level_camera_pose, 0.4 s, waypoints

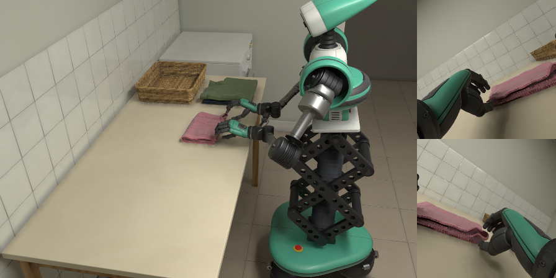R 74 998 1885, -79 61 11, -56 -78 29, 30, tips 15 24 125, 21 69 125, 4 69 125, -13 69 121, -27 72 109. L 20 996 1697, -75 60 29, 62 79 -5, 29, tips 15 -25 124, 21 -69 125, 4 -69 125, -13 -69 122, -28 -71 109. Base. Camera 1046, -2 52 86, 100 4 0
R518749721421561511444422529030t500500500i500500500m500500500r500500500l500500500 L505749674425560529562579495029t500500500i500500500m500500500r500500500l500500500 B500500500

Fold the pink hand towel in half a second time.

R520749721422561511443423528030i500501500l500499499 L506749674425561528562578495029l500499499
